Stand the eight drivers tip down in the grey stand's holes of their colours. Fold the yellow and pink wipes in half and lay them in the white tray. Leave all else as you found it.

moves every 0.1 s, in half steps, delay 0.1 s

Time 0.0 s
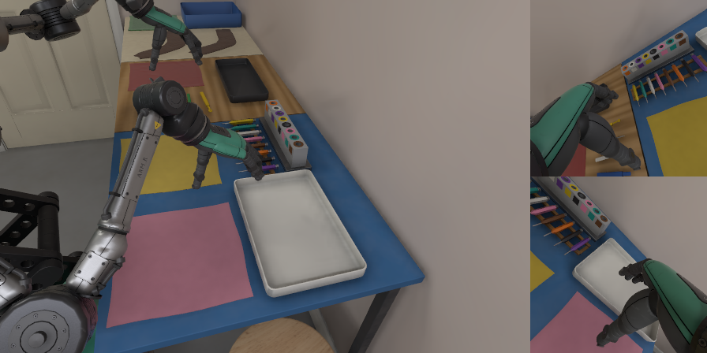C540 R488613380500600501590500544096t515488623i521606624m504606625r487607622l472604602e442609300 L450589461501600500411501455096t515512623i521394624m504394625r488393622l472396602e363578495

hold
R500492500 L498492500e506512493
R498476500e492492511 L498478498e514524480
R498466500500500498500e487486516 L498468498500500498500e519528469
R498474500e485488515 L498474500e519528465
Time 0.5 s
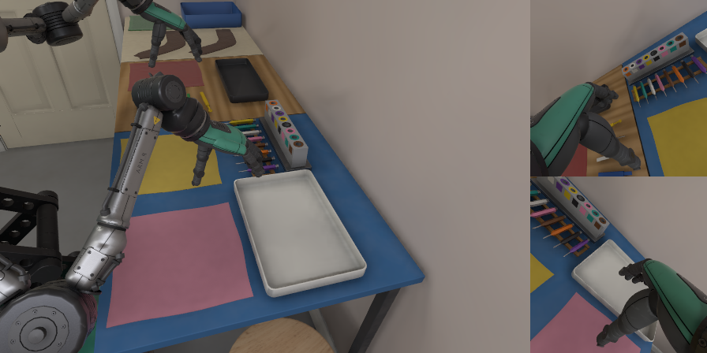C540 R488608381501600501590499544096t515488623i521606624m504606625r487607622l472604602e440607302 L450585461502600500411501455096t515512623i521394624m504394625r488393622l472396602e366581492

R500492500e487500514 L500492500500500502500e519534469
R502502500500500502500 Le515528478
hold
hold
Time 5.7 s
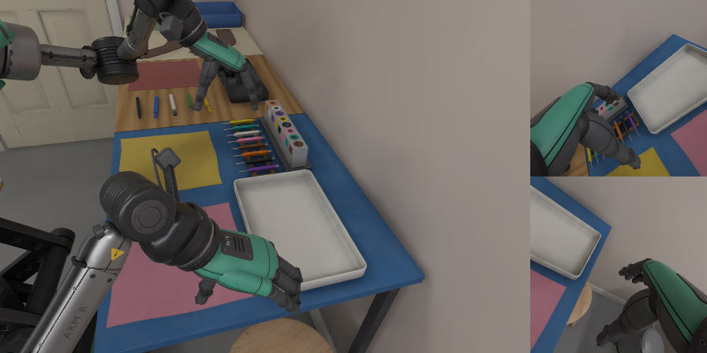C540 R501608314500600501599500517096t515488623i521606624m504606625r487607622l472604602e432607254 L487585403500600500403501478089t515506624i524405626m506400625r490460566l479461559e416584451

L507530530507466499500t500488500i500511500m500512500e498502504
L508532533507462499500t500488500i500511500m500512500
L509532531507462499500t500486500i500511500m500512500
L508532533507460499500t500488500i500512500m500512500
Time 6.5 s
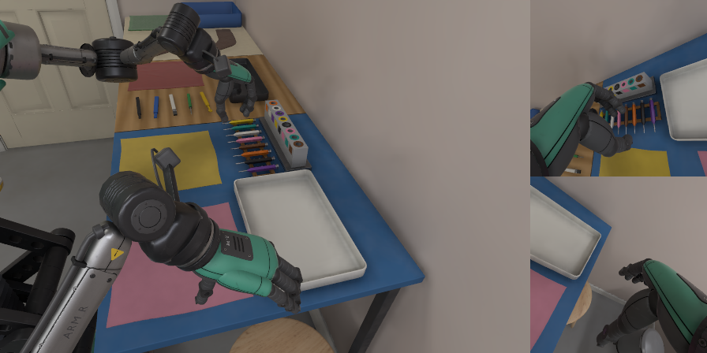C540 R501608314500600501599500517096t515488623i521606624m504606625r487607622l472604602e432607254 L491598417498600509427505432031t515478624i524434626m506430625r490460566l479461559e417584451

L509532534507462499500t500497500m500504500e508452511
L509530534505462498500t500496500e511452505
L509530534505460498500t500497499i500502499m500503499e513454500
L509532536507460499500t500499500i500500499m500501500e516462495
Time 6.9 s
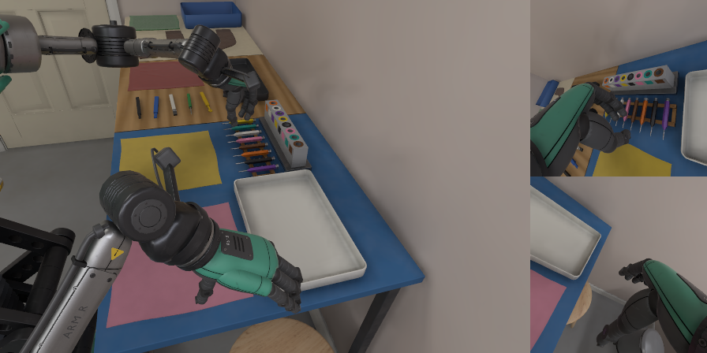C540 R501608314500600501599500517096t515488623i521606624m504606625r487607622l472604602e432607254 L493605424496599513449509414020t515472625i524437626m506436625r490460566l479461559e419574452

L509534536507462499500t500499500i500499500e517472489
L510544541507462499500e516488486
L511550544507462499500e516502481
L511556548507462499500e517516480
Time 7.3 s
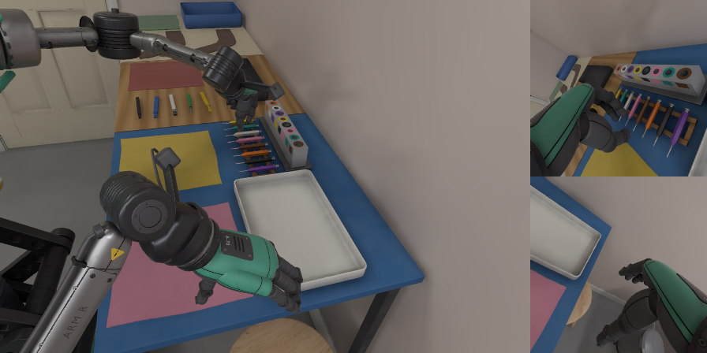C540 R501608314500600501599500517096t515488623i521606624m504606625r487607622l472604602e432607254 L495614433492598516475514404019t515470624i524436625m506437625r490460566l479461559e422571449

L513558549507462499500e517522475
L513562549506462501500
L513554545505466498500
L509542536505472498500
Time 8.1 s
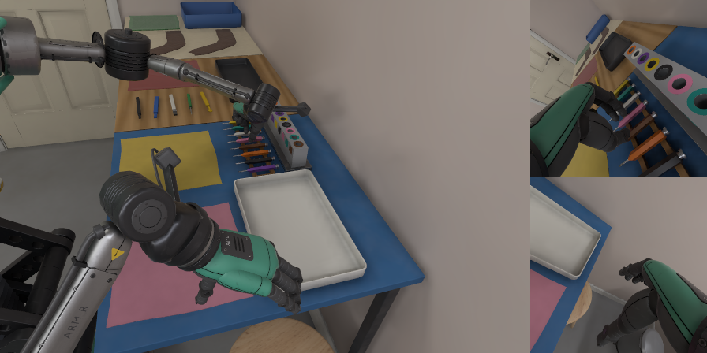C540 R501608314500600501599500517096t515488623i521606624m504606625r487607622l472604602e432607254 L499632448486597518514520403019t515470624i524436625m506437625r490460566l479461559e428578440

hold
hold
L508504502501496498500
L519510503501492494500
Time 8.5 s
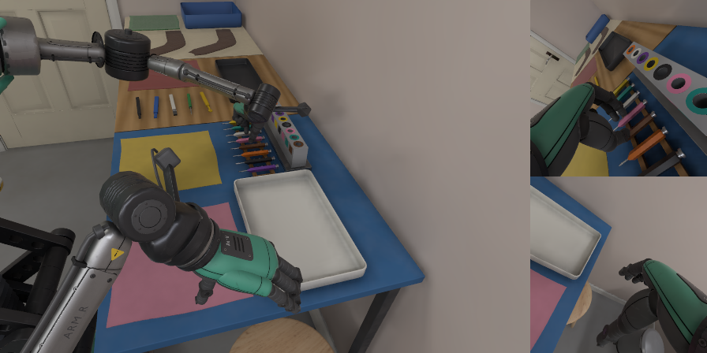C540 R501608314500600501599500517096t515488623i521606624m504606625r487607622l472604602e432607254 L499632448486597518515520403019t515470624i524436625m506437625r490460566l479461559e429578439

L531518505502488492500
L536524505503484490500
L528526503502488492500
L517524502501492494500
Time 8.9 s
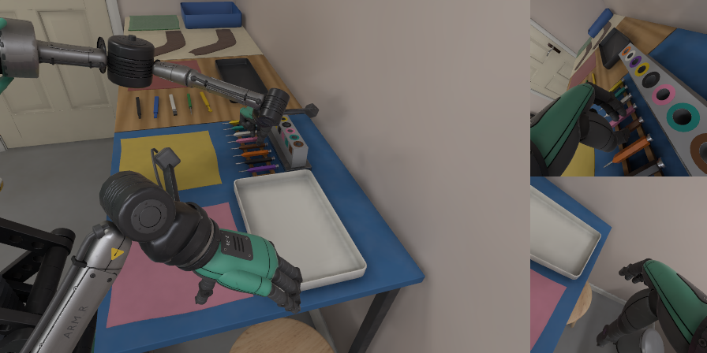C540 R501608314500600501599500517096t515488623i521606624m504606625r487607622l472604602e432607254 L505636449490598518525520405019t515470624i524436625m506437625r490460566l479461559e434580429

L508520502
L502514501
L499510502
hold
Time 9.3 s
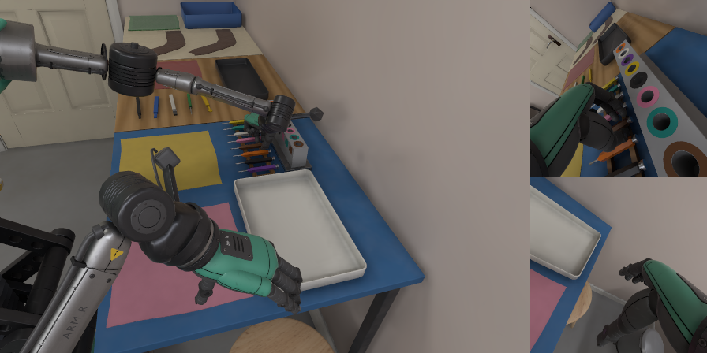C540 R501607314500600501599499517096t515488623i521606624m504606625r487607622l472604602e432607254 L507639449491598518528519406017t515469624i524436625m506437625r490460566l479461559e435580426

hold
L493502501t501502501
L487498498t501503501
L479498496
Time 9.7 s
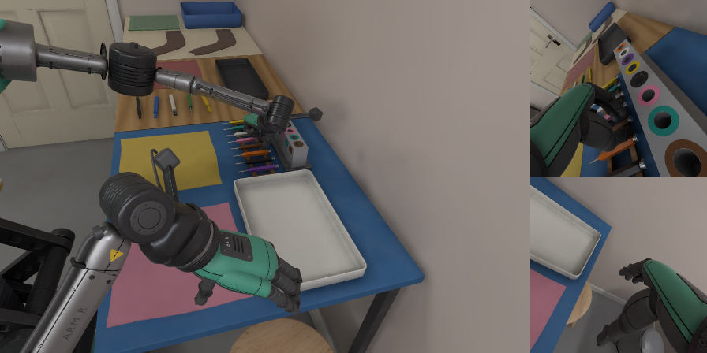C540 R501608314500600501599500517096t515488623i521606624m504606625r487607622l472604602e432607254 L506639448491598518528519406018t516469624i524436625m506437625r490460566l479461559e434581428

L472500493t499503501
L476506494
L487510498t499500500
hold
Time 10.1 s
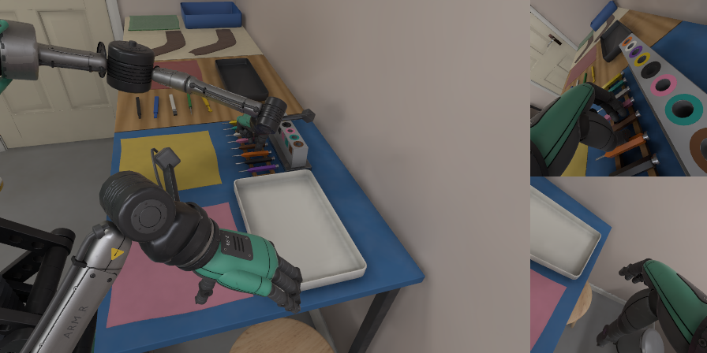C540 R501608314500600501599500517096t515488623i521606624m504606625r487607622l472604602e432607254 L502640447491598518527520406020t515472625i524436625m506437625r490460566l479461559e431582433

Lt500498499
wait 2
Lt500497500i500503500m500503500
Lt500496500i500505500m500505500
Lt500496500i500506500m500505500
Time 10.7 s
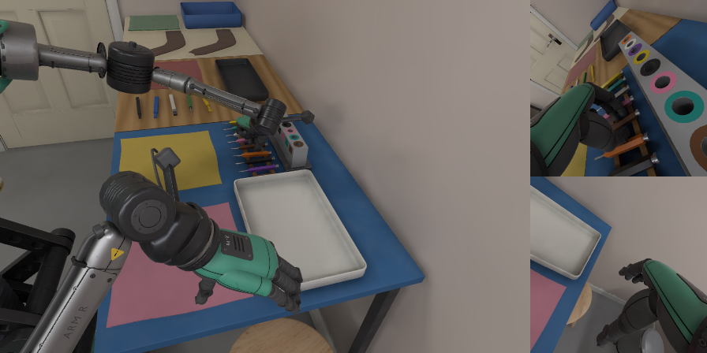C540 R501608314500600501599500517096t515488623i521606624m504606625r487607622l472604602e432607254 L502640447491598518527520406016t515469624i524437626m506438626r490460566l479461559e431582433

Lt500496500i500506500m500505500
Lt500499500i500501500m500501500
Lt500495499i499502499m500502499r500500499l500500499
L500498500t501493498i499503499m500503498r500500497l500500497
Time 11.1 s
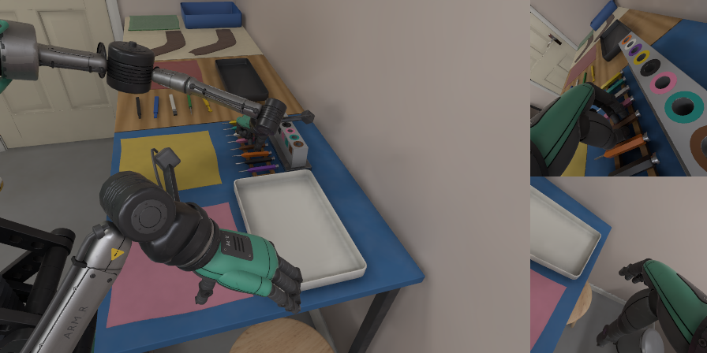C540 R501608314500600501599500517096t515488623i521606624m504606625r487607622l472604602e432607254 L502640447491598518527520406011t515467625i524441626m506441626r490460566l479461559e431582433

L500488500t501492498i499505499m500505498
L501472498500502496500r500500497e497484514
L506454492500504482500r500500497l501499498e486478536
L511440483501508467500t500493498l501499498
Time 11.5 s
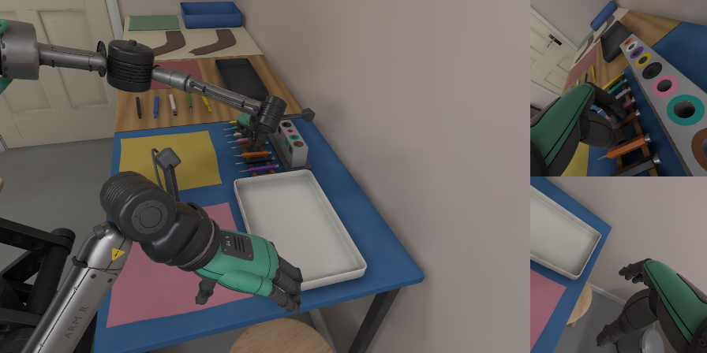C540 R501608314500600501599500517096t515488623i521606624m504606625r487607622l472604602e432607254 L502636447494598518527519406009t515466624i524442626m506442626r490460563l479461556e430579437

L515436476501512454500r500500497l500499498
L519434472501514445500
L522438471502516440500
L522442471502516440500r500499498l500499499
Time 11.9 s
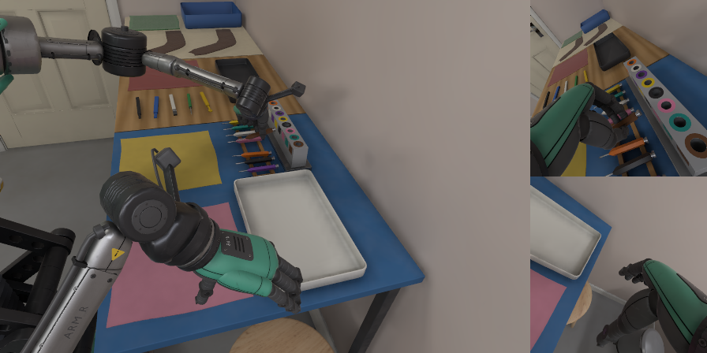C540 R501608314500600501599500517096t515488623i521606624m504606625r487607622l472604602e432607254 L507623442530594518524511404009t515466624i524442626m506442626r490460560l479460554e422578448

L521452472502516440500e464498535
L520462474500516439500e467502530
L520472474500516439500e469508525
L520480474502516440500e473520518
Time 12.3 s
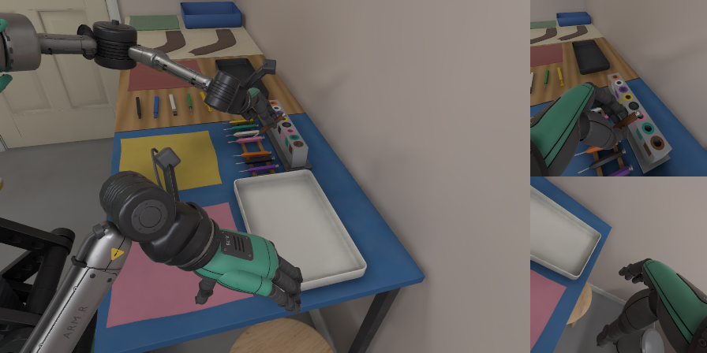C540 R501608314500600501599500517096t515488623i521606624m504606625r487607622l472604602e432607254 L513612436569571513516503401009t515466624i524442626m506442626r490459558l478459553e415578455

L523480473502516440500e473538509
L525482477502516440500e471558499
L534488486501516442500e473570486
L543494495501514445500e470598467
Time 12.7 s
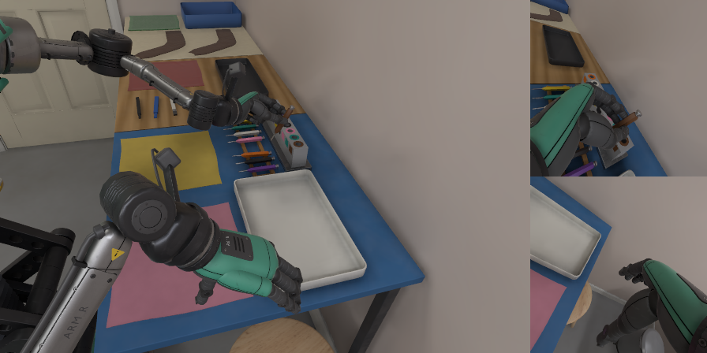C540 R501608314500600501599500517096t515488623i521606624m504606625r487607622l472604602e432607254 L519607431593536504504499400009t515466624i524442626m506442626r490459558l478459553e410589454

L543502504502512452500e469614446
L537510512501508462500e469612433
L520510513500504478500e477572448
Le489532474
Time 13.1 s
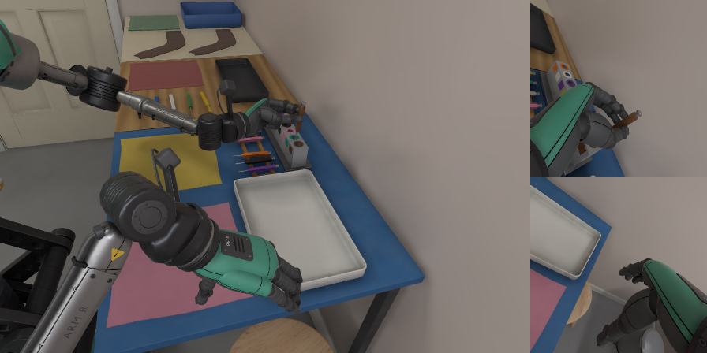C540 R501608314500600501599500517096t515488623i521606624m504606625r487607622l472604602e432607254 L528605431600506496496500400009t515466624i524442626m506442626r490459558l478459553e404609443

hold
hold
L501500503
hold
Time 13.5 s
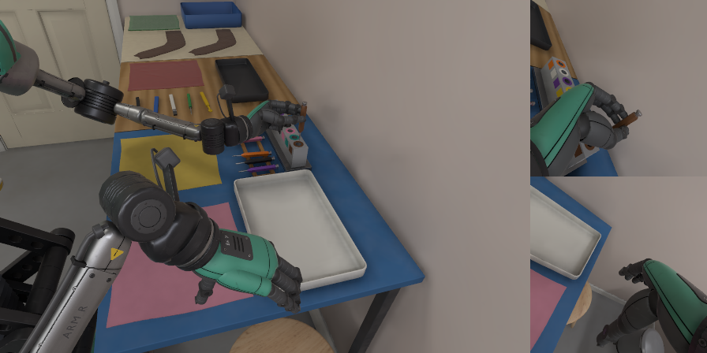C540 R501608314500600501599500517096t515488623i521606624m504606625r487607622l472604602e432607254 L528606432600504496496500400009t515466624i524442626m506442626r490459558l478459553e403610443

hold
L502500501
hold
hold
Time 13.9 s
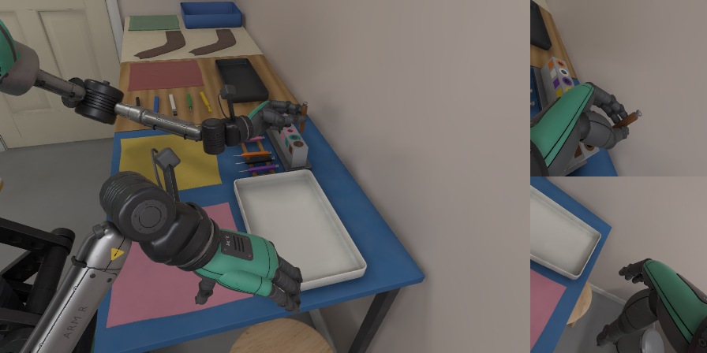C540 R501608314500600501599500517096t515488623i521606624m504606625r487607622l472604602e432607254 L528606432600504496496500400009t515466624i524442626m506442626r490459558l478459553e404610442

hold
L497502501
L499506502
L498512504502500501500e493510492
L498518504e489518486
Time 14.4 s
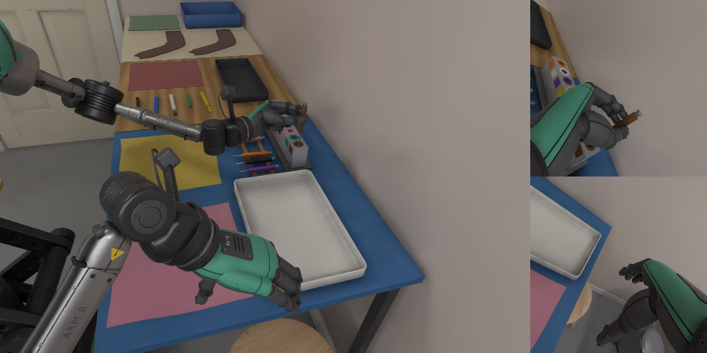C540 R501608314500600501599500517096t515488623i521606624m504606625r487607622l472604602e432607254 L528607433600504496496500400009t515466624i524442626m506442626r490459558l478459553e403611442

L498528504e487526478
L499536502501500498500e486532470
L498542499e485534463
L498542499e485534459
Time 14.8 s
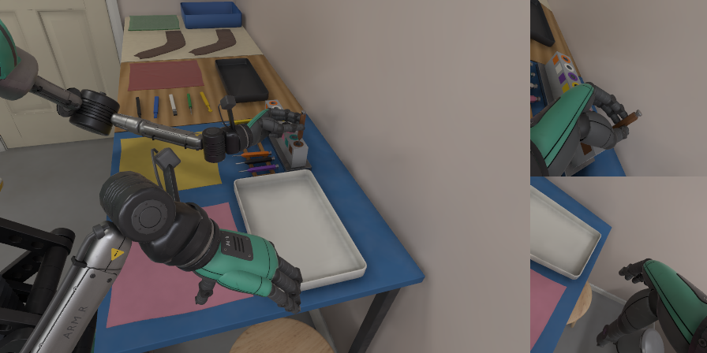C540 R501608314500600501599500517096t515488623i521606624m504606625r487607622l472604602e432607254 L528615433600504496496501400009t515466624i524442626m506442626r490459558l478459553e400617436

L498538499t502494498i499504498r500499500e486532457
L498534499e488528458
L500526500e491522464
L500518500e494514472
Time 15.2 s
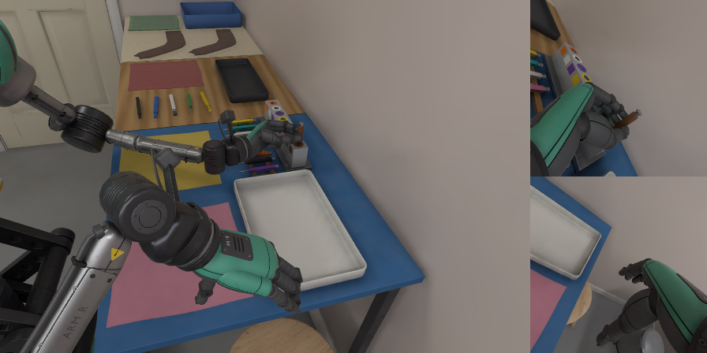C540 R501608314500600501599500517096t515488623i521606624m504606625r487607622l472604602e432607254 L528622433600504496496501400009t516466624i523442626m506442626r490458558l478459553e398622428

L500510500e497508485
hold
hold
hold
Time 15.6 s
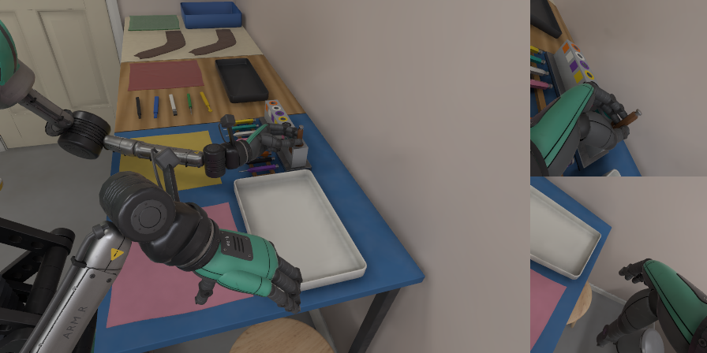C540 R501608314500600501599500517096t515488623i521606624m504606625r487607622l472604602e432607254 L528623433600504496496501400009t516466624i523442625m506443625r490458558l478459553e398624426

Lt500495499i500503499m500502499
Lt500498500i500501500m500501500
Lt500501500i500499500m500499500
Lt500501500m500499500
Lt500502500i500498500m500498500
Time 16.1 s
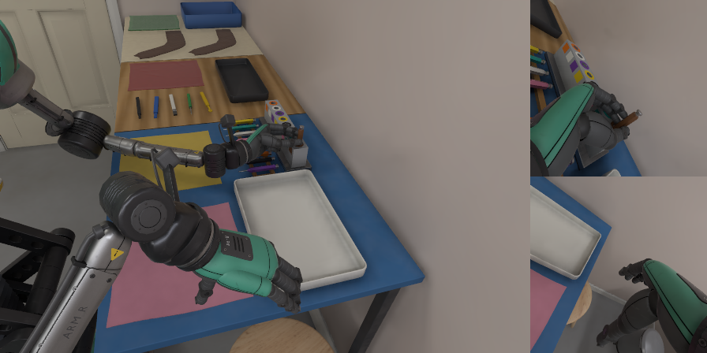C540 R501608314500600501599500517096t515488623i521606624m504606625r487607622l472604602e432607254 L528623433600504496496501400011t516467625i524441626m506442626r490458558l478459553e398624426

Lt500502500i500497500m500497500
Lt500503500i500497500m500496500
Lt500501500m500496500
hold
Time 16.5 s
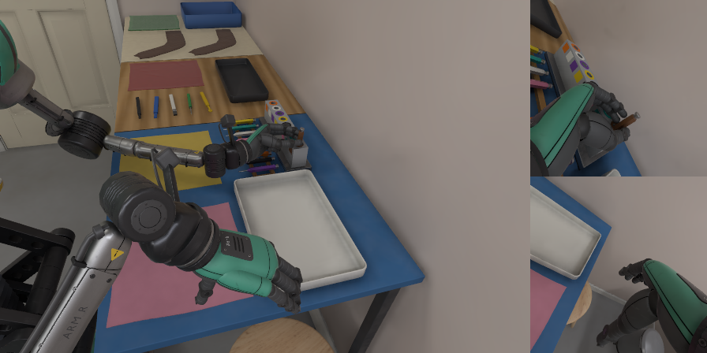C540 R501608314500600501599500517096t515488623i521606624m504606625r487607622l472604602e432607254 L528623433600504496496501400016t516470624i524438626m506439625r490458558l478459553e398623426

hold
L497498501499500502500
L488492501500498509500m499499500e488508494
L476482503501496516500e477514488
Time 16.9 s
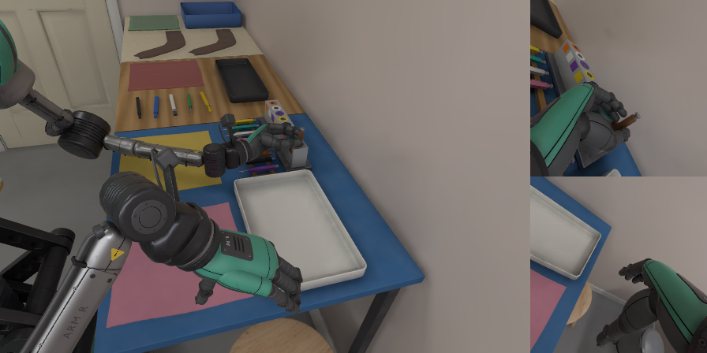C540 R501608314500600501599500517096t515488623i521606624m504606625r487607622l472604602e432607254 L527623433600506497497501400017t516470625i524438626m506437625r490458558l478459553e397624425

L461476514502494530500i500499500m500499500r500500502l500500501
L455472526502492544500r500501504
L456478538502490553500r500501505l501503503
L458484546502490557500r500501505l501502503
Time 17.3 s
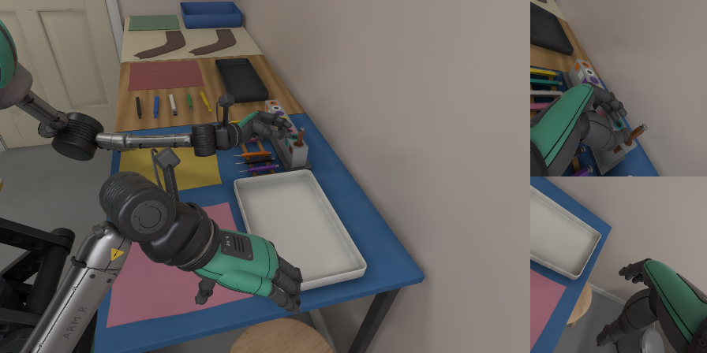C540 R501607314500600501599500517096t515488623i521606624m504606625r487607622l472604602e432607254 L518619438594534503502502400018t516470625i524437626m506436625r490459562l478460554e393625427

L461486550503490560500r500501503l500501502e526476529
L462486552503490560500r500500502l500500502e535470529
L464490553503488560500r500500501l500500502e543468522
L464498553503488560500e545466517
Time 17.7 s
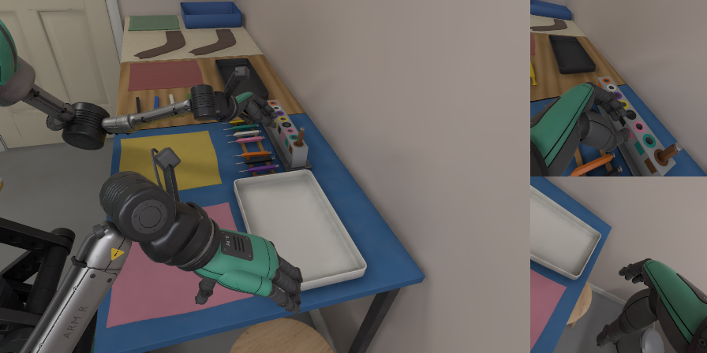C540 R501608314500600501599500517096t515488623i521606624m504606625r487607622l472604602e432607254 L509618449571570510508506401018t516470625i524437626m506436625r490459565l479461558e399619433

L465510552500488561500r500500501l500500502e545466514
L468522549500488561500e543464513
L468530549503488560500
L470530550503488560500
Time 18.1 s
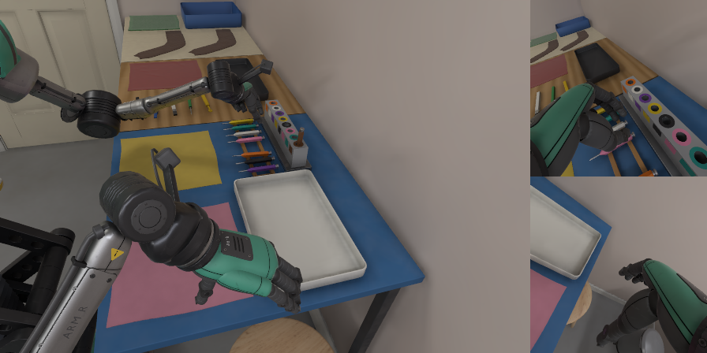C540 R501608314500600501599500517096t515488623i521606624m504606625r487607622l472604602e432607254 L501623460534593515513511401018t516470625i524437626m506436625r490459566l478461559e408612435

L468532549503488560500
L469532547502490557500
L475528539501492546500
L484518528501494532500
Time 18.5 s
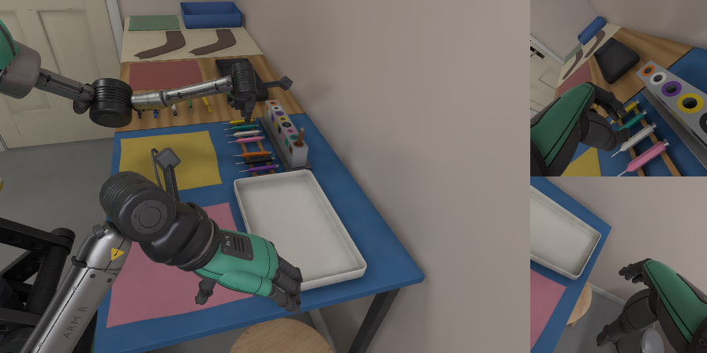C540 R501608314500600501599500517096t515488623i521606624m504606625r487607622l472604602e432607254 L493630470494598517514518403018t516470625i524437626m506436625r490459566l478461560e416605436

L491510513503496517500
hold
hold
hold
hold
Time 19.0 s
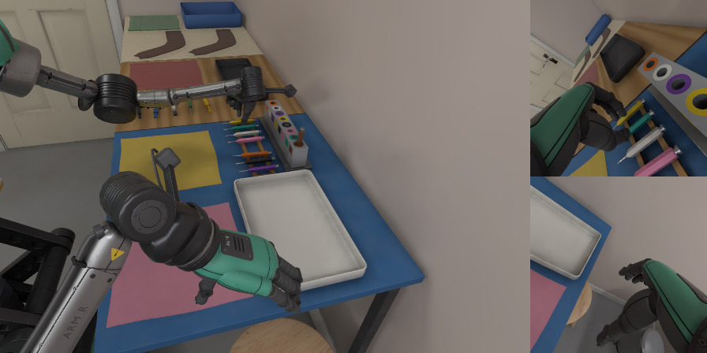C540 R501608314500600501599500517096t515488623i521606624m504606625r487607622l472604602e432607254 L492632471486597518515520403018t516470625i524437626m506436625r490459566l478461560e417603435

hold
hold
L498500499
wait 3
L504504502501496498500
L506510501500492496500
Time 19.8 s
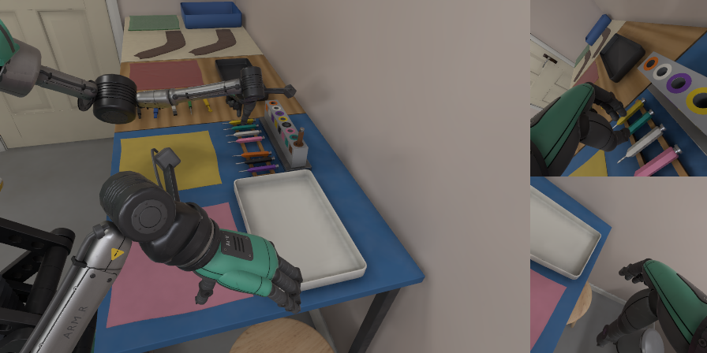C540 R501608314500600501599500517096t515488623i521606624m504606625r487607622l472604602e432607254 L492632471486597518515520403018t516470625i524437626m506436625r490459566l478461560e418603435

L510516503502486492500
L509522505503484490500
L508526502502488492500
L505526503500492496500
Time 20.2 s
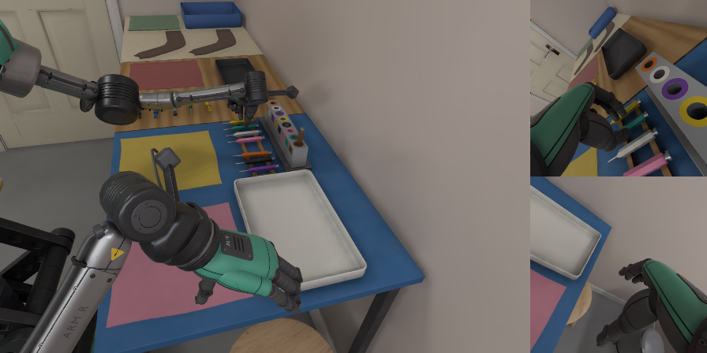C540 R501608314500600501599500517096t515488623i521606624m504606625r487607622l472604602e432607254 L494636472490598518525520405018t516470625i524437626m506436625r490459566l478461560e420603432

L504520502
L502512501
L500506500
hold
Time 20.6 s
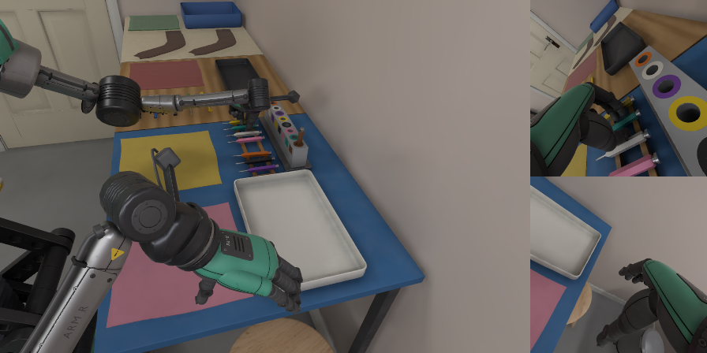C540 R501608314500600501599500517096t515488623i521606624m504606625r487607622l472604602e432607254 L495640472490598518528520406018t516470625i524437626m506436625r490459566l478461560e421603431

hold
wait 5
Lt499495500i500506500m500505500
L500498500
Lt500495500i500506500m500505500
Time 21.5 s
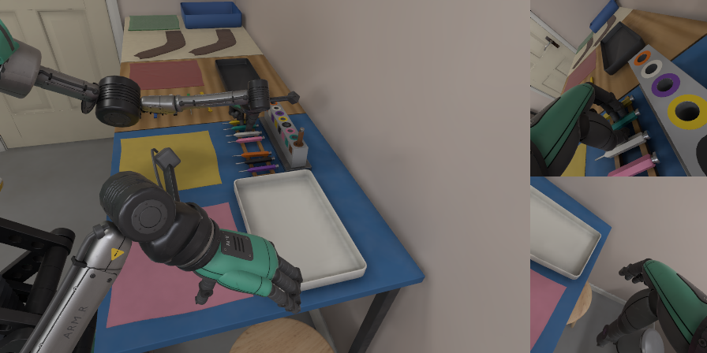C540 R501608314500600501599500517096t515488623i521606624m504606625r487607622l472604602e432607254 L495640472490598518527520406012t515467625i524440626m506439626r490459566l478461560e421603431

Lt500499500m500506500
Lt501496499i500503499m500502499
Lt501492497i499504498m500503498r500500497l501500498
L500492500t501491497m500501498
